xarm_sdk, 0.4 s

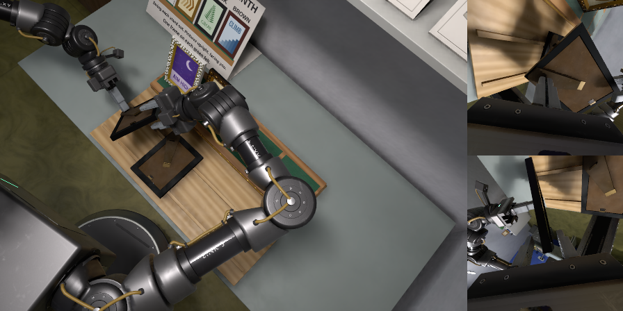R 459 -30 239, -30 69 -66, -26 -73 -63, 46. L 469 95 137, -25 -76 -60, -2 -62 79, 2. Base. Camera 202 -380 1108, 31 12 -94, 55 -83 8
right.set_servo_cartesian([459.0, -29.5, 239.5, -136.2, 23.5, 1.4])
right.set_gripper_position(357)
left.set_servo_cartesian([469.1, 95.2, 137.1, 127.4, 7.9, -12.1])
left.set_gripper_position(18)
base.move(0.0, 0.0, 0.0)

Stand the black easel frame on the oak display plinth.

right.set_servo_cartesian([458.4, -29.0, 238.3, -136.2, 23.6, 1.3])
right.set_gripper_position(0)
left.set_servo_cartesian([469.0, 94.8, 137.9, 127.1, 7.9, -12.1])
left.set_gripper_position(0)
